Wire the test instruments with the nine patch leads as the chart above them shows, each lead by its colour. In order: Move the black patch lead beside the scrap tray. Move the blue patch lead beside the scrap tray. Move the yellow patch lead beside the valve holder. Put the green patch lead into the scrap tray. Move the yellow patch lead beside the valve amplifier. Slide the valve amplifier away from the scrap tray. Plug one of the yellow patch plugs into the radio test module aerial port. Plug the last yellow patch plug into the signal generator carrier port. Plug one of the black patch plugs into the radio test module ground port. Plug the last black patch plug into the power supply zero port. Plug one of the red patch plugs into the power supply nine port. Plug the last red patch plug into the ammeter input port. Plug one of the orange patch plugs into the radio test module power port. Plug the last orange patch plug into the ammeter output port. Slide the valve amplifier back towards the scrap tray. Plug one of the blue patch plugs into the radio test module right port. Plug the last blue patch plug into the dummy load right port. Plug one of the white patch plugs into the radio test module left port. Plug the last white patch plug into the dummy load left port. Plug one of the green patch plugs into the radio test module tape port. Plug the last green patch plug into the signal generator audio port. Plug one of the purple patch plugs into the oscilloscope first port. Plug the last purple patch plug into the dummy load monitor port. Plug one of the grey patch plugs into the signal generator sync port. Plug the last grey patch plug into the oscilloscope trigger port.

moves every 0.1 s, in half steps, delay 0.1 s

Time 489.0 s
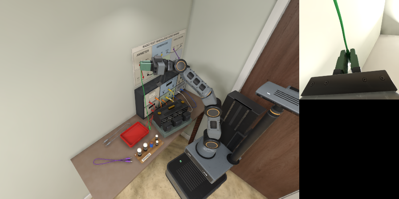C543 R490595415401493486514495401010e598658405

hold
hold
hold
hold
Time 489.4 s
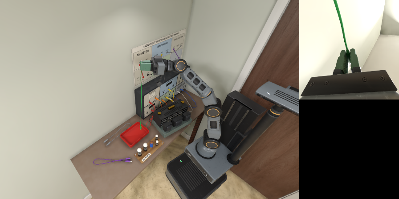C543 R490595415401493486514495401010e598658405

hold
hold
hold
hold
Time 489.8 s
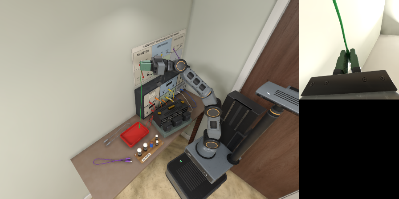C543 R490595415401493486514495401010e598658405

hold
hold
hold
hold
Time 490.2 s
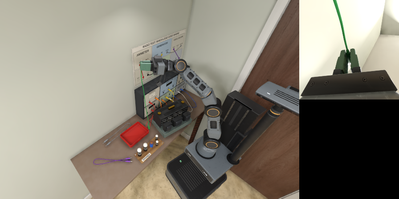C543 R490595415401493486514495401010e598658405

hold
hold
hold
hold
